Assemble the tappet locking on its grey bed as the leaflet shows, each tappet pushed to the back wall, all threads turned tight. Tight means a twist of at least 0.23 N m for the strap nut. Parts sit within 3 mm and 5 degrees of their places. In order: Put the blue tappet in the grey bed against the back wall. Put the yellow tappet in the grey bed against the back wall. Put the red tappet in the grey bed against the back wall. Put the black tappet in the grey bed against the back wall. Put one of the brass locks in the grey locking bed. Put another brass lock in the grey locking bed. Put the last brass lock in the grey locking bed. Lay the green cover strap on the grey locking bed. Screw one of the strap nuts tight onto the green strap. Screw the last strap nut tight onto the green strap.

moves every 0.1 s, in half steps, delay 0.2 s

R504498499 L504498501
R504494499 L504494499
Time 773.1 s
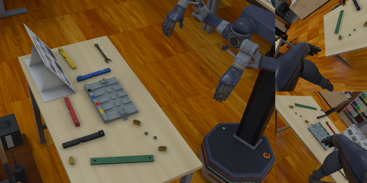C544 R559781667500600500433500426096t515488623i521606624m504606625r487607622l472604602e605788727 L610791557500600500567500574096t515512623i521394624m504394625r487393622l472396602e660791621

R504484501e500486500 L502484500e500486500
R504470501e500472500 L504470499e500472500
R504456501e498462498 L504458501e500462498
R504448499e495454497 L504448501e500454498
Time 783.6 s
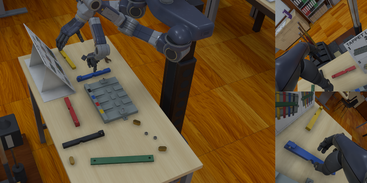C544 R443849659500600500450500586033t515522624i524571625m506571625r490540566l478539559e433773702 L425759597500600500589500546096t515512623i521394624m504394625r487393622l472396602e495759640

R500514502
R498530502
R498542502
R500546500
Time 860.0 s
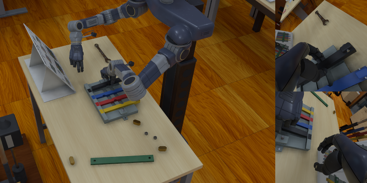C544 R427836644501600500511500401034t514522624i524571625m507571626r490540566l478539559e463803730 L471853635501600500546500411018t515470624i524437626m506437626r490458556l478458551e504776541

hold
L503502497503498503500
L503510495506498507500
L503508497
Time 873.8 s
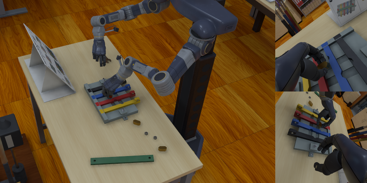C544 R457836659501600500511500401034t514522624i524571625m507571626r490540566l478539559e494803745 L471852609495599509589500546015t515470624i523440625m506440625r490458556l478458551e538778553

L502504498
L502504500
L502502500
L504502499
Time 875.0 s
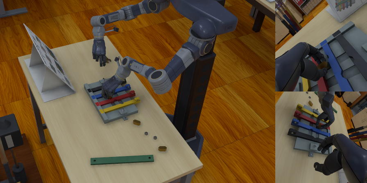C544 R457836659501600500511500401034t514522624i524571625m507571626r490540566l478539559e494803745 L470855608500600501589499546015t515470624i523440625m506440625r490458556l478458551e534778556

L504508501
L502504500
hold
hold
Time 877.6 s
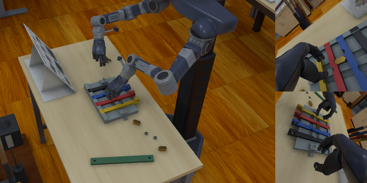C544 R457836659501600500511500401034t514522624i524571625m507571626r490540566l478539559e494803745 L480846597500600501580500559033t515477625i524429625m506429625r490459566l479461560e542773548

L572500420500468498500e574492465
L570500421498470498500e577490468
L570500419498470498500e580490474
L572500418500468500500e583486479
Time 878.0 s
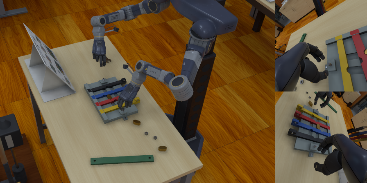C544 R457836659501600500511500401034t514522624i524571625m507571626r490540566l478539559e494803745 L496846579500600501564499577033t515477625i524429625m506429625r490459566l479461560e558772539

L572498420500468500500e585484485
L570498421500470498500e584480489
L570500419500470498500e581480496
L570500419498468500500e580480500
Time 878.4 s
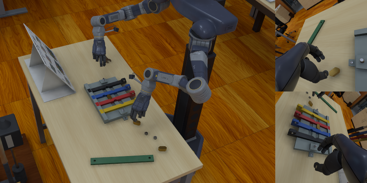C544 R457836659501600500511500401034t514522624i524571625m507571626r490540566l478539559e494803745 L511846561500600500544500590033t515477625i524429625m506429625r490459566l479461560e578769534

L570500421498468500500e575480506
L570500421500470500500e574482512
L569502423500470498500e569486513
L564504428500472498500e550486513
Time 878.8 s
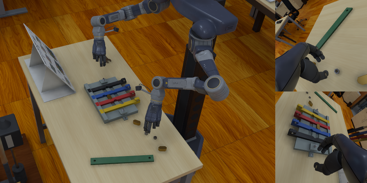C544 R458836659501600500511500401034t514522624i524571625m507571626r490540566l478539559e494803745 L527846542500600500521500598033t515477625i524429625m506429625r490459566l479461560e596764534

L549510444500478500500e535492511
L532516462498486500500
L518516482498492500500
L507508494
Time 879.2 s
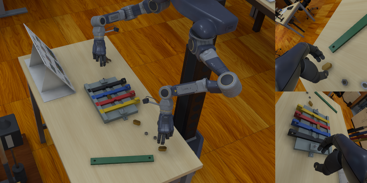C544 R458836658501600500511500401034t514522624i524571625m507571626r490540566l478539559e494803745 L540848527500600500501500600033t515477625i524429625m506429625r490459566l479461560e609761537

L502500502500500500500
hold
hold
hold
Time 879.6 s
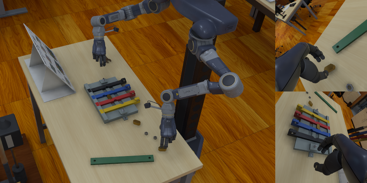C544 R458836658501600500511500401034t514522624i524571625m507571626r490540566l478539559e494803745 L543850524500600500497500600033t515477625i524429625m506429625r490459566l479461560e610762538

L500512500
L502528498
L502540500
L500542500e485528499
L502536500e485522499
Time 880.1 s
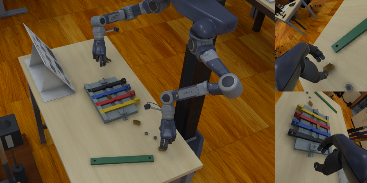C544 R458836658501600500511500401034t514522624i524571625m507571626r490540566l478539559e494803745 L543853524500600500497500600033t515477625i524429625m506429625r490459566l479461560e610765538

L502526502
hold
L502502502
hold
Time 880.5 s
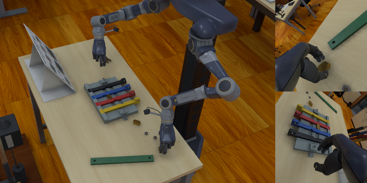C544 R457836658501600500511500401034t514522624i524571625m507571626r490540566l478539559e494803745 L543861524500600500497500600033t515477625i524429625m506429625r490459566l479461560e608770538

hold
Lt500495500i500504500m500504500
Li500505500m500505500
Lt500495500i500505500m500505500
Lt500495500i500505500m500505500
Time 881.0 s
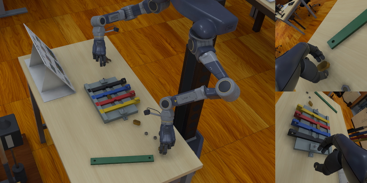C544 R458836658501600500511500401034t514522624i524571625m507571626r490540566l478539559e494803745 L543862524500600500497500600031t515476625i524430625m506430625r490459566l479461560e608770538

Lt500495500i500505500m500505500
Lt500495500i500505500m500505500
Lt500501500i500503500m500502500
Lt500492497i499503498m500503498l500500499
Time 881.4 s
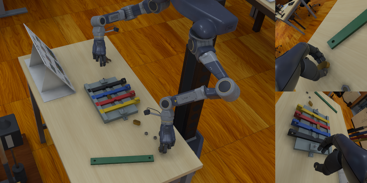C544 R458836658501600500511500401034t514522624i524571625m507571626r490540566l478539559e494803745 L543861524500600500497500600019t515470625i524437625m506437625r490459566l479461560e608770538

Lt501483494i499507497m499507496r500500497l500500497
Lt502477492i499509497m499509496l501500497
L500496502r500500497
L500486502t502480493r500500497l501499497
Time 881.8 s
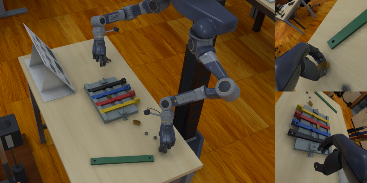C544 R458836658501600500511500401034t514522624i524571625m507571626r490540566l478539559e494803745 L543862524500600500497500600016t515469624i523438625m506438625r490459565l479461559e608770538

L500476502i498510497m500510496
L501464504r500500497l500500498
L494454512500504500500r500500497l500500498e499470496
L482446529500512500500e492466494
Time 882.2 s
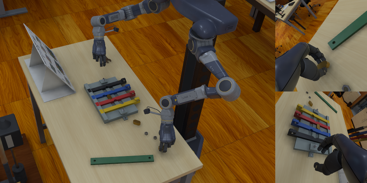C544 R458836658501600500511500401034t514522624i524571625m507571626r490540566l478539559e494803745 L543859524500600500497500600015t515468624i524438625m506438625r490459561l479460555e609769538

L466448549502520502500r499499497l500499498e482468492
L454464568505528503500
L446482578504532501500
L443492583503534503500r500499499l500499499e448510487
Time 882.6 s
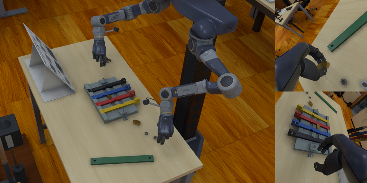C544 R458836658501600500511500401034t514522624i524571625m507571626r490540566l478539559e494803745 L538848530499600501506499600015t515468624i523438625m507438625r490459558l479460553e608762537

L443496583503536503500
L445498582503534503500
L443498583503534505500e441522495
L445500584503534505500e434516497
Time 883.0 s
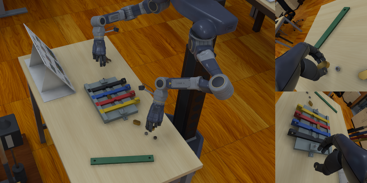C544 R457836658501600500511500401034t514522624i524571625m507571626r490540566l478539559e494803745 L525846547498600503532497595015t515468624i523438625m507438625r490458556l478459551e597763535

L445500582503534503500e430516499
L443498583503534503500e429518504
L443498583503534505500e432516507
L445498582503536505500e429514514
